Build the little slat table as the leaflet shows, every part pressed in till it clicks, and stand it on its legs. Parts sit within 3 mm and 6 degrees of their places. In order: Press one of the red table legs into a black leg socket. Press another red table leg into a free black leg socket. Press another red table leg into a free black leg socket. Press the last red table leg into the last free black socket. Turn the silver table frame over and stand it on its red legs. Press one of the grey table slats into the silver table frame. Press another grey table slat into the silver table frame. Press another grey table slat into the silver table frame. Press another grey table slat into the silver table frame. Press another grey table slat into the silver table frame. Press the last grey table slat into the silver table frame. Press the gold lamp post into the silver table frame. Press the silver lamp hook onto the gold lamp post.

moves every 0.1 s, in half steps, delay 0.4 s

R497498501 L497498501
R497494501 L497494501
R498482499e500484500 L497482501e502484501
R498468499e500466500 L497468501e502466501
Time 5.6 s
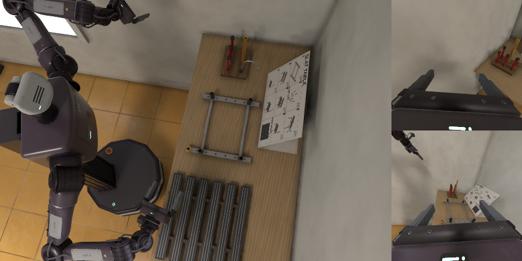C571 R454802296541507591588470463110e349808238 L422777494557550566557534425110e311739468

R498456499e501456498 L498456499e502458501
R497448501e503460499 L497448498e502458501
R497452501e503460499 L496452499e500458500
R498458499e500460500 L497458501e502460501
R498460499e500460500 L498458499e502460501
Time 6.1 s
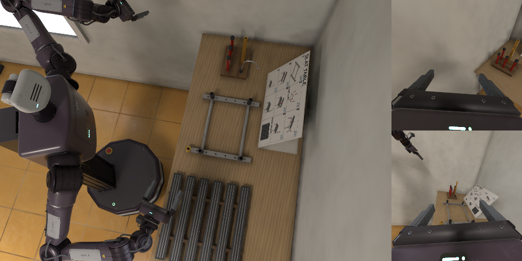C571 R455795296541507591588470462110e349802238 L422770494557550566557534425110e311733468

R497460501e500460500 L498460499e502460501
R497460501e500460500 L497462501e500460500
R497462501e500460500 L497462501e500460500
R496470499e497460501 L497470501e502462501
R497484498e497472501 L497484501e502474501
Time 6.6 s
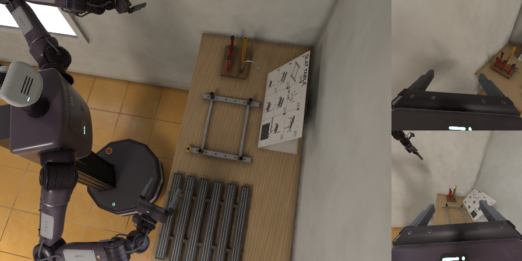C571 R455783296541507591588470463110e349791238 L422758493556550566557534425110e311721468

hold
hold
hold
hold
R497498501
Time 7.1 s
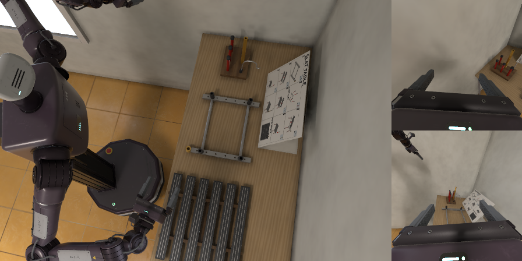C571 R454777296541507591588470463110e349783238 L422752494556550566557534425110e311713468

B503504495
B511512482
B521522466
B530531453
L510508514 B536537444
B540540438
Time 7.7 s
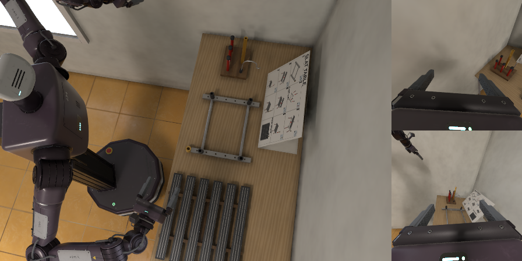C571 R454777296542507590587470461110e348783240 L424751493557549565556534425110e316714471

B542541436
B539539439
B534534446
B527527457
B518519471
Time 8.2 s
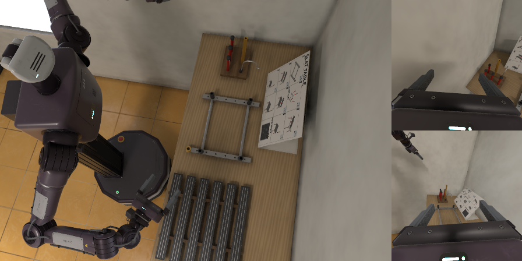C571 R457777296560507580578470445110e341783264 L468752496569550552540534415110e360714496

B508508486
hold
hold
hold
hold
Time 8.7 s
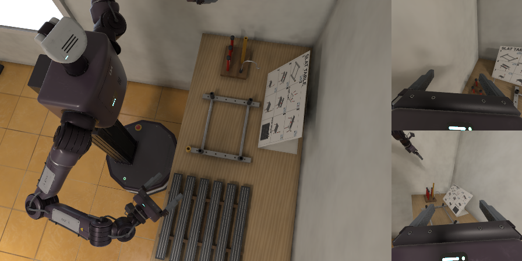C571 R461777295572508569568470433110e339783279 L503753490577550540525534409110e389713506

hold
hold
hold
hold
hold
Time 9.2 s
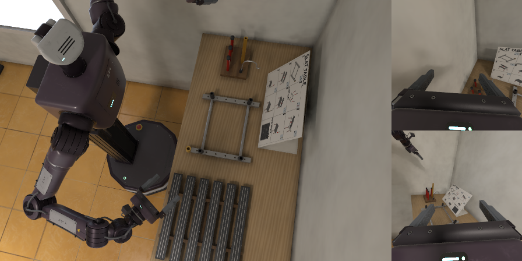C571 R459777294572507569567470432110e340783279 L502752489577550540525534409110e391714506

L514504512495502504500
L536516526487504508494
L552538534481510511500
L554556534475514512481
L538576518473516508500
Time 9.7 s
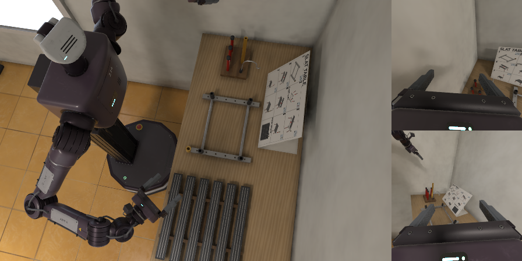C571 R459777294572507569567470433110e340783279 L503752489577550540525534409110e391714506

L518594498473518504484
L499598480477518499500
L486596467481518497486
L479596460483518493500
L477596458484516494489
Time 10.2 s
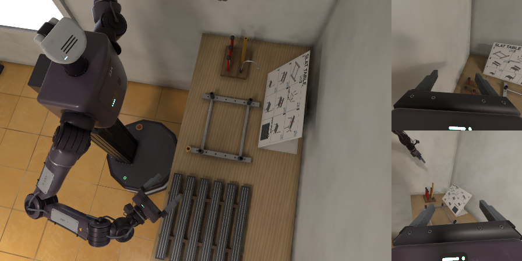C571 R460777294572507569567470433110e339783279 L516768496574564519511516402084e393719509

L477598456484512494500
L478598457486510496493
L482596459487508498500
L486594460490502501500
L493596457495496504500
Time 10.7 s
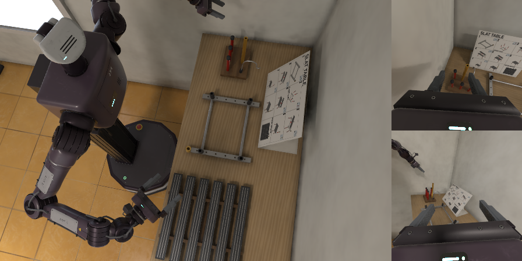C571 R459777294572507569567470433110e340783279 L512795487578563496496498400053e392721509

L498596456500494507500
L500596457506496509500
L502594458512498511500
L509590461514500512500
L517580468512502508500
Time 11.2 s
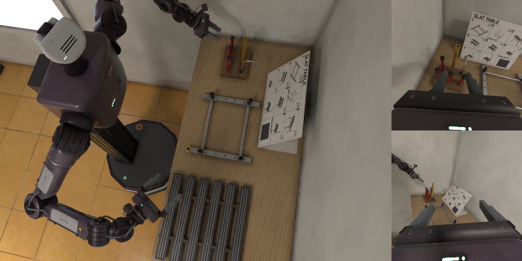C571 R459777294572507569567470433110e340783279 L510822475577563489494490401046e407731512

L522558481507502504500
L522538493503500502500
L514516497
hold
hold
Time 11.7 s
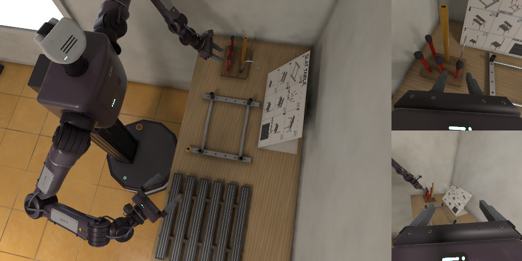C571 R460777294572507569567470432110e339783279 L513847464571570495494499400046e424748510

hold
hold
hold
hold
L497498501
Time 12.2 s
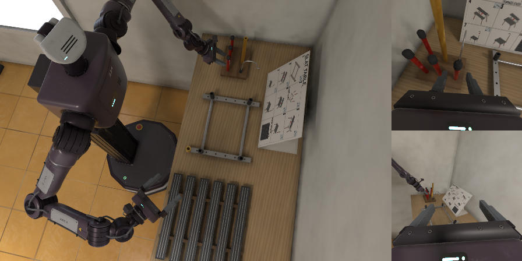C571 R459777294572507569567470433110e339783279 L516851464571570496495500400046e426750509

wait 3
L511510502
L523520501501500503500
L529528496
L531530497502502501460
L526528498500502500460e530520484
L519518501500500500460e523514487
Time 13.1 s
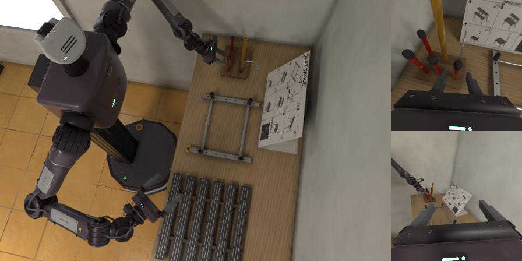C571 R459777294572507569567470433110e339783279 L517852464571571496495500400046e428752508

L509508501
hold
L497498501498500499468
hold
L500498500
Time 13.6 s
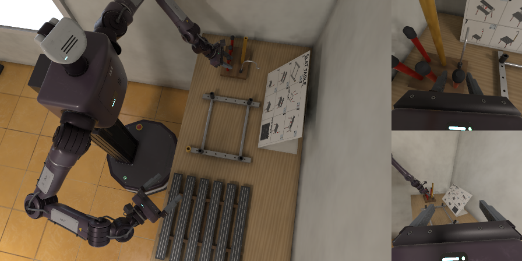C571 R460777294572507569567470433110e339782279 L525859463570572496494500400039e434758505

hold
hold
hold
hold
hold
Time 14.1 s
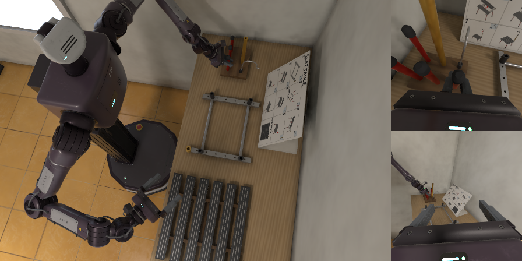C571 R459777294572507569567470432110e339783279 L525860463570571496494500400015e434758505

L497476501
L498452499
L498436492
L500430478500502500500
L505436448502504501500
L509452417503508502500
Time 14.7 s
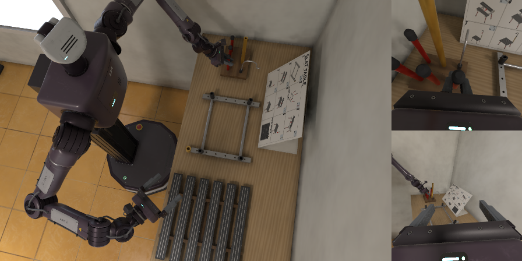C571 R460777294572507569567470433110e339783279 L525855463570571496494500400015e432755506

L513464401503508502500
L514472396501506503500
L511480397501506503500
L511486397502508501500e563526456
L513492398502508501500e565530445
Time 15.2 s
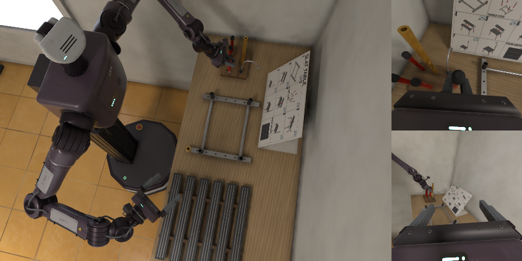C571 R459777294572507569567470432110e339783279 L527840447569572494489501401015e435754505

L514496396502506501500e563534441
L512502395502504501500
L514504396502504501500
L513506398502506501500
L511506397502506501500
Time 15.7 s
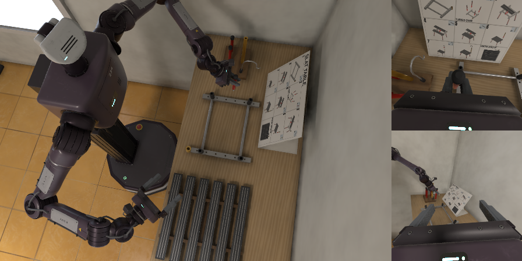C571 R459777294572507569567470433110e339783279 L531837417567574490483502402015e451762492

L511506397501508503500
L511504397501510503500
L511504397502512501500
L508506397503512502500
L506506396505516503500
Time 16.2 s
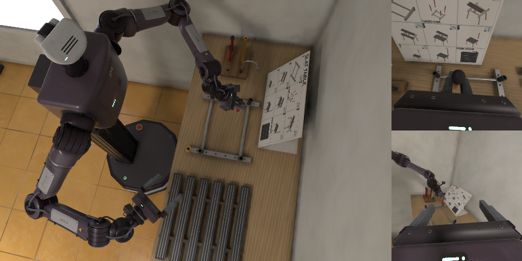C571 R460777294572507569567470432110e339783280 L535839388565575488477504403015e465771470

L506502396504520505500
L504500397506524506500
L501500397506528506500
L498498402506530506500
L497500411506528506500
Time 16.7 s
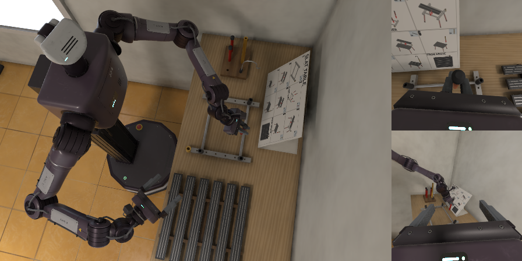C571 R460777294572507569567470432110e339783280 L538841358560578482463507407015e472773444

L497510440504520505500
L496516471502512504500
L497512493
hold
hold
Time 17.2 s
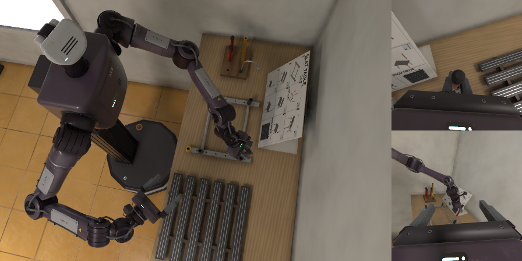C571 R459777293572507569567470432110e339783280 L538842332549583473441509419015e471769420

hold
L497498501
hold
L497504505
L496518509502500501500
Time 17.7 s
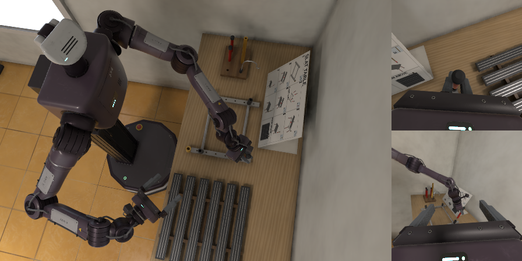C571 R459777294572507569567470432110e339783280 L538844331548583472440509421015e471769418

L495526511
L494524508
L494522508
L494522508
L496520507
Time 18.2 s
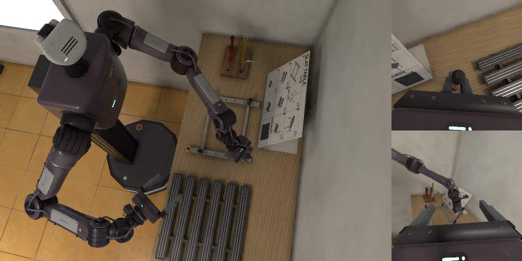C571 R459777294572507569567470432110e339783280 L538848332548584473440509421015e470771417

L496520507
L495514504
L495506504
hold
hold
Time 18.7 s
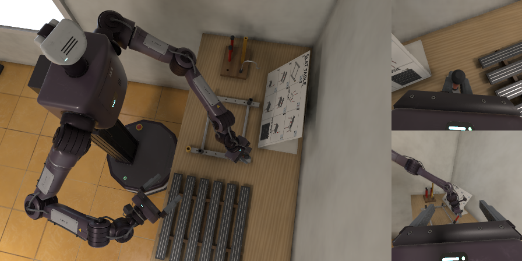C571 R459777294572507569567470432110e339783280 L537854333548584473440509421015e469773417

L496502502500500500520
L497498501
hold
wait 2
L494494506
L486478510
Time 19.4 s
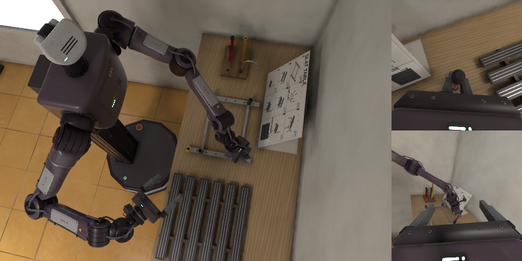C571 R460777294572507569567470432110e339783280 L537855333548584473440509421026e469773416

L477460516
L471446533
L468440551498498499507
L475450577498496499500
L482464596498494499508
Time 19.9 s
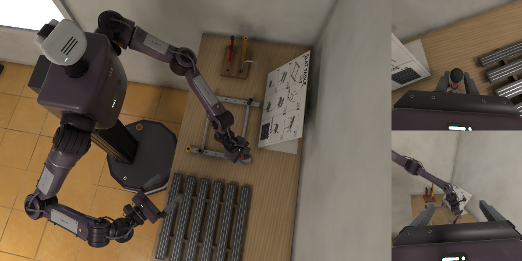C571 R459777294572507569567470432110e339783280 L535851334548584473440509421035e470773422

L484476604498492499500
L481486608499490497500
L481492608498488496500
L481496608497486498500
L481496608497486498500
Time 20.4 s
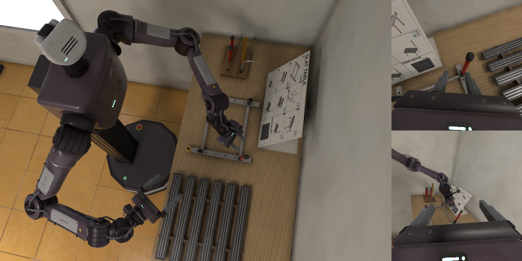C571 R459777294572507569567470432110e339783280 L529839353550582474443509419043e473771448

L480498607496486495505
L479500608496486495500
L480500607498486496500
L480500607496486495500
L480500607496486495497
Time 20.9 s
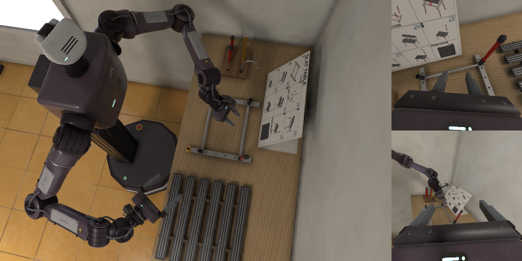C571 R459777294572507569567470432110e339783280 L524837382556580478453508412043e464769475

L478502605497486498500
L481502605495484497500
L481502608496484495500
L480504607496486495500
L482504606496486495500
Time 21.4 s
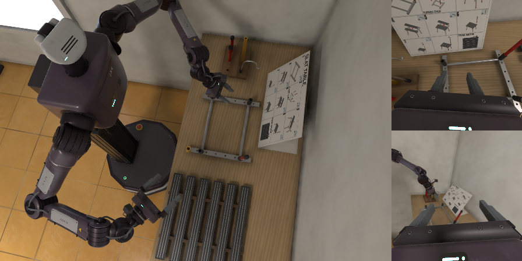C571 R459777294572507569567470433110e339783280 L518837412562577483466507406048e447761496

L482504606496484495500
L485506605496484495500
L487510607496486495500
L494516607496486495500
L502520602496484495500
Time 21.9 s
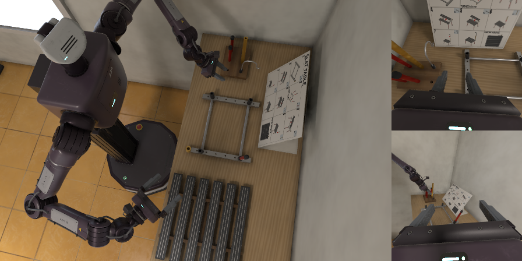C571 R459777294572507569567470433110e339783279 L514838438566574489479504402045e432752507

L514530591498486496500
L525538574498488496500
L531536544
L528530516
L515516503501498498500
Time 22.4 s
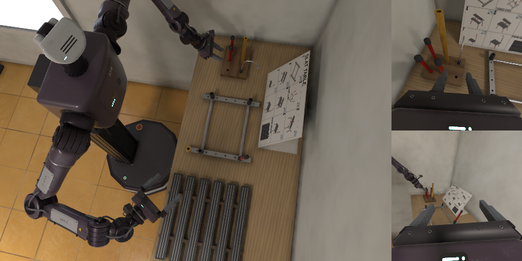C571 R459777294572507569567470433110e339783279 L513843470571571497495501400045e420743511

hold
hold
hold
hold
hold
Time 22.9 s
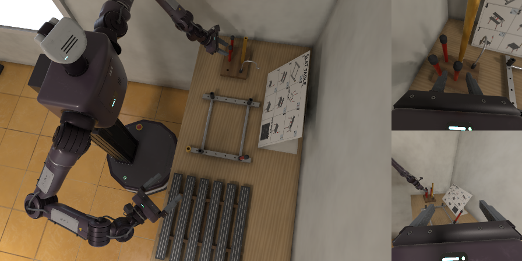C571 R460777294572507569567470433110e339783279 L519851478572569500500500400045e424748510

L510510499499500502500
L522520500501500503500
L527526499
L529528500500500500460
L526526501500500500460
